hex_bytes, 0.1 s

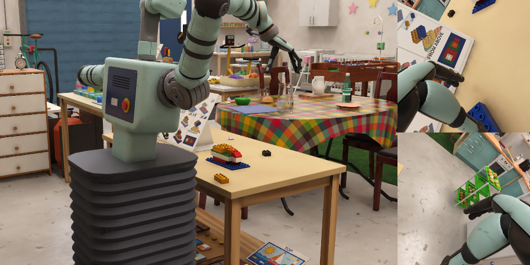R 274 129 1574, 0 100 0, 99 0 15, 81, tips 13 -10 103, 18 89 104, 3 90 105. L -205 506 2259, 1 100 -1, -100 1 4, 81, tips 13 10 103, 18 -88 105, 4 -90 105. Base. Camera 563, 0 21 98, 100 0 0

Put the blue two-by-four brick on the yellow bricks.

8008008008008008000008008008008008008008008008007CF844820800800800000800800800800800800800800800800800800
